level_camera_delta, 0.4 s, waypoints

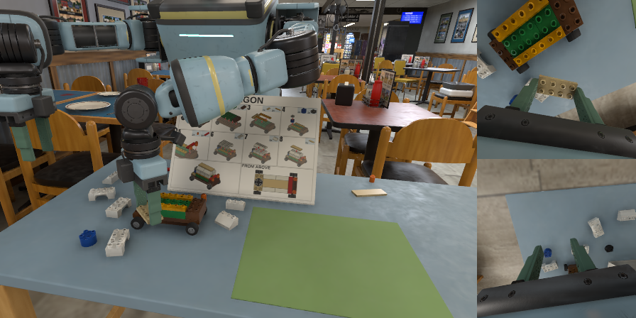R -417 215 561, 0 100 0, 2 0 100, 49. L -175 312 491, -1 100 -1, 61 0 -79, 63. Base. Camera 401, 1 37 93, 100 -2 0

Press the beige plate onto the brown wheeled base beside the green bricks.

R501500500500500500500 L465495580500569500489 B499500500
